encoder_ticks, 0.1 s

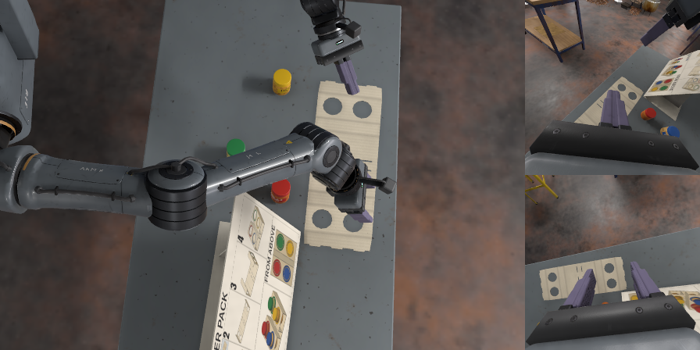R joints 100 15 -130 57 -47 7 -31, 736 -212 277, 42 -5 -91, -15 -99 -2, 63. L joints 65 16 -56 42 -54 10 -146, 726 45 280, 34 -75 -57, -91 -41 0, 0. Torso joints 579. Base. Camera 460 -774 1965, 4 35 -94, 100 -4 2
3181,2220,573,2702,1512,2123,1695,63,2790,2233,1410,2523,1434,2159,385,0,579,0,0,2048

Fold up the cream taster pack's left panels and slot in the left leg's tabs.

3186,2221,575,2705,1508,2124,1695,63,2791,2235,1414,2530,1429,2154,389,0,556,0,0,2048
